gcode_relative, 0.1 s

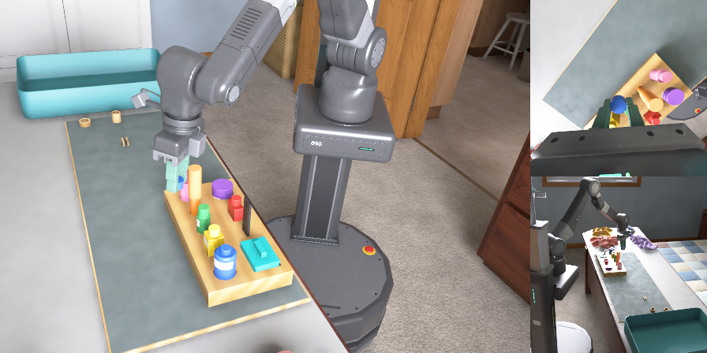R 505 -354 879, -2 -9 -100, -97 24 0, 27. Base. Camera 1246 -162 1400, -83 -3 -55, -8 99 8

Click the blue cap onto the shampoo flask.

G91 G1 X15.0 Y16.2 Z0.2 A-0.9 B0.1 C0.5 S15.7
